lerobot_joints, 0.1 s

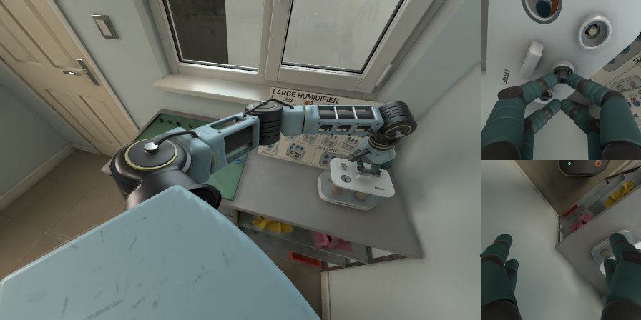R joints -40 134 58 107 -57 88 140, 431 -199 334, 0 0 -100, 0 100 0, 112, tips 19 -66 131, 19 66 131, -19 66 131, -19 -66 131. L joints 75 17 -72 65 -117 75 114, 648 64 156, 35 -14 -93, 37 93 0, 8, tips 18 14 131, 19 -11 131, -19 -6 130, -19 6 130. Torso joints 752. Base. Head 54 52. Camera 98 59 606, 36 50 -79, 81 -59 0
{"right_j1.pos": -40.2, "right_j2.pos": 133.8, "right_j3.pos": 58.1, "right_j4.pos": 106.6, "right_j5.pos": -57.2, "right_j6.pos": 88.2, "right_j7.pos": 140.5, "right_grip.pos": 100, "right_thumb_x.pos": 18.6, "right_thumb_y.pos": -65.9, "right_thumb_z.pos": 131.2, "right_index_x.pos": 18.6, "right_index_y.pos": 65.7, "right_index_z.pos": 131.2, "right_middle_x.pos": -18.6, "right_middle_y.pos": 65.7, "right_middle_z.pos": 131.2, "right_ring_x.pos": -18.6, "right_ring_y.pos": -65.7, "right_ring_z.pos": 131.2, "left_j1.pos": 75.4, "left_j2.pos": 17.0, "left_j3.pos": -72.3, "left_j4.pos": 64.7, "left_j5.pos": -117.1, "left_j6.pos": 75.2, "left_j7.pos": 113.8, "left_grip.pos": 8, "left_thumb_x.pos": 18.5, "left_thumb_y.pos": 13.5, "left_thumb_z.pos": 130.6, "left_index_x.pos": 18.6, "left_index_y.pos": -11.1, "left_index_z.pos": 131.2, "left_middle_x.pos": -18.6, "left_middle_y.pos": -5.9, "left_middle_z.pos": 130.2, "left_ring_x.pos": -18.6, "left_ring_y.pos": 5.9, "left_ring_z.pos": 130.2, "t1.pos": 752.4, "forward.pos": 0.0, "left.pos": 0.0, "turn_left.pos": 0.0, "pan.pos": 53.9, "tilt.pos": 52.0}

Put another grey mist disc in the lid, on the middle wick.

{"right_j1.pos": -40.2, "right_j2.pos": 133.8, "right_j3.pos": 58.1, "right_j4.pos": 106.6, "right_j5.pos": -57.2, "right_j6.pos": 88.2, "right_j7.pos": 140.5, "right_grip.pos": 100, "right_thumb_x.pos": 18.6, "right_thumb_y.pos": -65.8, "right_thumb_z.pos": 131.2, "right_index_x.pos": 18.6, "right_index_y.pos": 65.7, "right_index_z.pos": 131.2, "right_middle_x.pos": -18.6, "right_middle_y.pos": 65.7, "right_middle_z.pos": 131.2, "right_ring_x.pos": -18.6, "right_ring_y.pos": -65.7, "right_ring_z.pos": 131.2, "left_j1.pos": 75.5, "left_j2.pos": 17.1, "left_j3.pos": -72.3, "left_j4.pos": 64.7, "left_j5.pos": -117.0, "left_j6.pos": 75.3, "left_j7.pos": 113.7, "left_grip.pos": 0, "left_thumb_x.pos": 18.5, "left_thumb_y.pos": 12.5, "left_thumb_z.pos": 130.6, "left_index_x.pos": 18.6, "left_index_y.pos": -8.1, "left_index_z.pos": 130.2, "left_middle_x.pos": -18.6, "left_middle_y.pos": -3.9, "left_middle_z.pos": 129.2, "left_ring_x.pos": -18.6, "left_ring_y.pos": 3.9, "left_ring_z.pos": 129.2, "t1.pos": 752.3, "forward.pos": -0.1, "left.pos": 0.2, "turn_left.pos": 0.0, "pan.pos": 53.9, "tilt.pos": 52.0}
